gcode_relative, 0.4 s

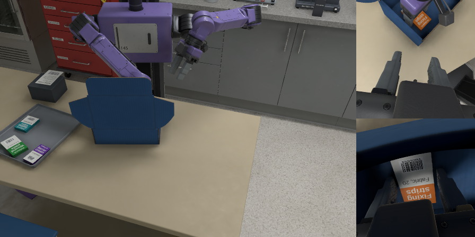R 556 52 869, 0 0 -100, 0 -100 0, 65. L 456 189 1056, 31 -46 -83, -83 -56 0, 44. Base. Camera 1507 190 1716, -76 0 -64, 0 100 0

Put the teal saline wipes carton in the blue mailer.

T1 G91 G1 X0.1 Y0.1 Z27.8 A0.0 B0.0 C0.0 S66.0
